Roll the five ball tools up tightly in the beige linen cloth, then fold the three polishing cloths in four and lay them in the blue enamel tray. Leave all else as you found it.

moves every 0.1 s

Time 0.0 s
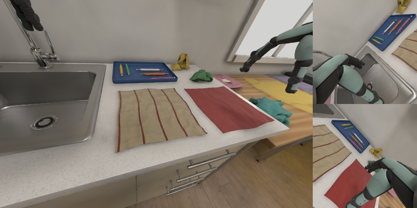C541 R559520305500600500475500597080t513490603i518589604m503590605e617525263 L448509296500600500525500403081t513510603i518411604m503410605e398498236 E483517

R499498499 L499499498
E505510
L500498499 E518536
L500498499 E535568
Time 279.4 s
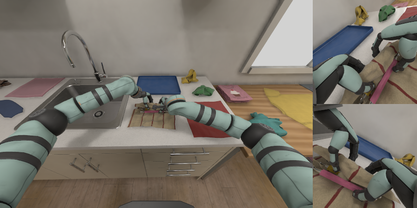C544 R502610358467593518511485598039t512513604i518565605m504565605e581581294 L487609361526593473460485410023t513478604i518442605m504442605e412568301 E500535

Lm500501500
hold
Rm500499499
hold
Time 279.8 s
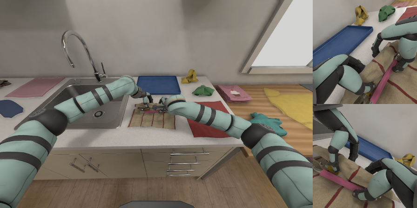C544 R502610358467593518511485598038t513514604i518565605m504565605e581581294 L487609361526593473460485410023t513478604i518442605m504443605e412568301 E500535

hold
hold
hold
hold
hold
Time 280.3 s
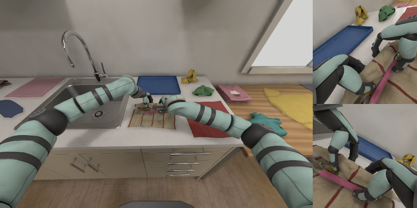C544 R502610358467593518511485598038t513514604i518565605m504565605e581581294 L487609361526593473460485410023t513478604i518442605m504443605e412568301 E500535

Rm499499500
hold
Rt500502501
hold
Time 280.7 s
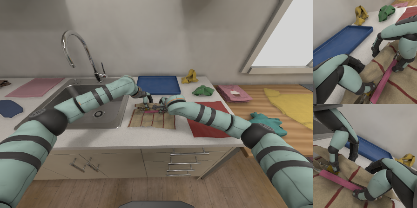C544 R502610358467593518511485598038t513514604i518565605m503565605e581581294 L487609361526593473460485410023t513478604i518442605m504443605e412568301 E500535

Rm500498500
hold
Rm501500500
hold
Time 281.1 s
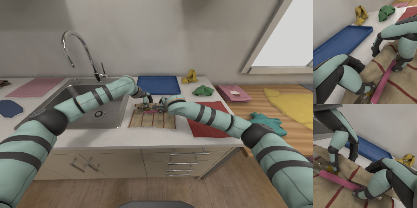C544 R502609358467593518511485598037t513515605i518565605m503564605e581581294 L487609361526593473460485410023t513478604i518442605m504443605e412568301 E500535

Rm500501500
Rt500501499
Rt500500499
hold
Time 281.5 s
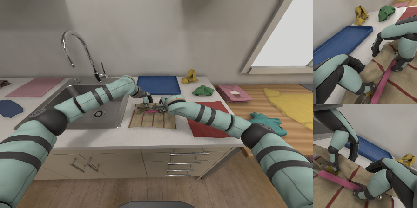C544 R502610358467593518511485598037t513515605i518565605m503565605e581581294 L487609361526593473460485410023t513479604i518442605m504443605e412568301 E500535

hold
hold
hold
hold
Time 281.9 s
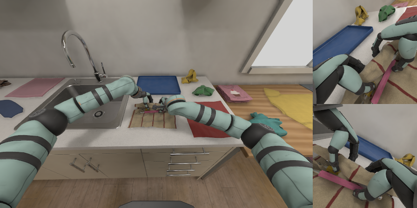C544 R502610358467593518511485598037t513515604i518565605m503565605e581581294 L487609361526593473460485410023t513479604i518442605m504443605e412568301 E500535

Rt500499500
hold
hold
hold
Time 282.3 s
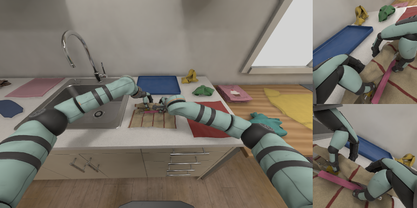C544 R502610358467593518511485598038t513514604i518565605m503565605e581581294 L487609361526593473460485410023t513479604i518442605m504443605e412568301 E500535

hold
Rt500498500i500502500m500502500 Lm500499500
R500499500499499500500t500496500i500503500m500503500 L501498500t500501500i500499500
R500499501498498500500i500503500m500503500 L501498501t500507501i500493500m500493500
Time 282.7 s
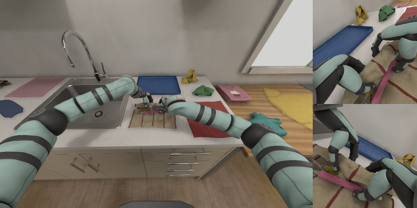C544 R502610358467593518510485598040t513513604i518566605m503566605e581581294 L487609361526593473460485410023t513479604i518442605m504442605e412568301 E500535

R500498501498498501500i500502500m500502500 L501498501t500503501i500497500m500497500
R500498501498498500500t500498500i500503500m500503500 L500498501t500507500i500493500m500493500
R500498501497497500500t500498500 L500497502t500502500i500499500m500499500
R500498501497497500500t500497500i500503500m500503500 L501497501501499500500t500506500i500494500m500494500
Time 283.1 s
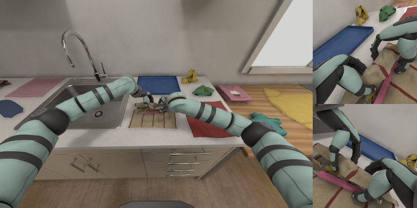C544 R502610359466593512506489599047t512509604i518569605m503569605e581580295 L487609363526593473460485410036t512485605i518436605m504436605e413568302 E500535

R500498501498498500500 L502497500t500502500i500499500m500499500
R499498500499499500500t500496500i500504500m500504500 L501497500t500506500i500494500m500494500
R499498500499499500500t500498500i500502500m500502500 Lt500502500i500499500m500499500
R500498501498499500500t500496500i500504500m500504500 L501498500t500506500i500494500m500494500
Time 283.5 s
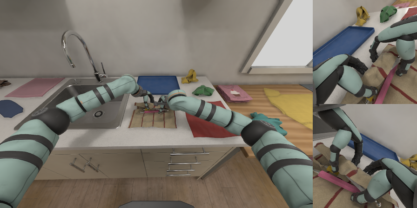C544 R502610359466594509504492600054t512506604i518573605m503573605e581579296 L488609363526593474461486409045t512490605i518432605m504432606e413568302 E500535

Rt500498500i500502500m500502500 L501498500t500502500i500498500m500498500
R500498500499500500500t500495500i500505500m500505500 L501497500t501506500i500494500m500494500
R499498500499500500500t500498500i500502500m500502500 Lt501503500i500498500m500497500
R499498500499499500500t500494500i500505500m500505500 L501497499t500506500i500494500m500494500
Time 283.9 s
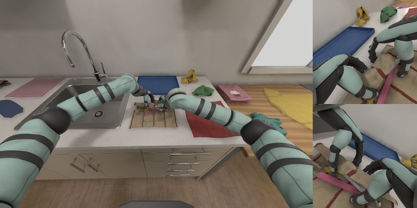C544 R502609360466594506503494600062t512502604i518577605m503577605e580578296 L488608364526593474461486409055t513494605i518427606m504427606e414567302 E500535

R500498499499499500500 L500496499
R500496499499500500500 L500495499
R500493499499500500500t500499500 L500493498501500500500t500502500m500498500
R500489499 L500490497502499499500
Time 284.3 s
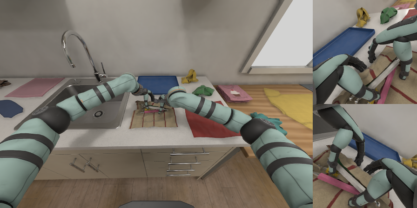C544 R501608360466594505503496600070t512498604i518580605m503580605e580577296 L488606364526593475461487409063t512498605i518423606m504423606e414567302 E500535

R500487498499499500500 L499487497503499499500
R500485498 L499486497504499499500
R500483499499500500500t501501500 L499485497505498498500i500499500
R500482499 L499485497505498498500
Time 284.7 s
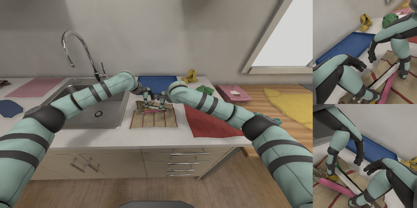C544 R501602360466594503502498600070t512498604i518580605m503580605e580573298 L488601363529594481463493407065t512499605i518422606m504422606e410565301 E500535

R500482499499500500500 L499485497504498498500
R500484499 L499486497504499499500
R500486499i500499500m500499500 L499488497504499499500t500501500
R500489499 L500491498
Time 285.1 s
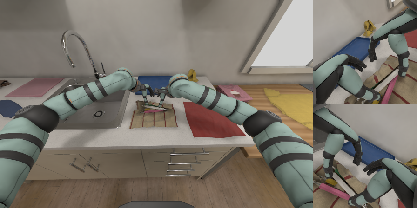C544 R501596360466594502502499600069t513499604i518580605m503580605e580570299 L488596363532594488465500406065t512500605i518422606m504422606e407563300 E500535

R500492498499500500500 L500494499501499499500
L500496499
hold
hold
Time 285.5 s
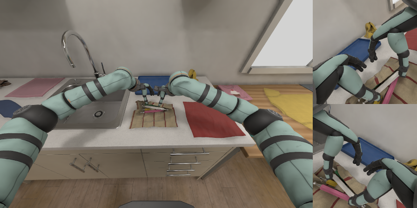C544 R501594360466594501502499600068t513499604i518580605m503580605e580568299 L488594363533594489465501406066t512500605i518422606m504422606e407563300 E500535

R503499498t500503500i500497500m500497500 L500499498501500501500t500499500i500502500m500502500
R506499498t500505500i500498500m500499500 L500499497501499502500i500501500m500501500
R510498496500499501500t500510501i500495501m500497500 L500499496501499503500t501493500i500504500m500502499
R514498495t500504500i500496500m500495500 L500499496501498504500t500497500m500504500
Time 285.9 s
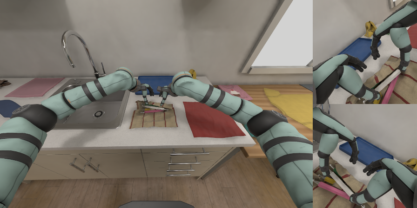C544 R505594359465594501501500600058t513505605i518576606m503577605e583569298 L488595362529595491467501406060t513497605i518425606m504424605e407562300 E500535

R517499494500500501500t500505500 L500500496501498505500t500497500i500504500m500505500
R518499494i500496499m500495500 L500501495501498506500t500497500i500504500m500505500
R519499494500500501500t500504500i500496500m500495500 L500501494501497506500i500504500m500504500
R519499494t500504500i500495500m500495500 L500501494502497507500t500497500i500504500m500505500
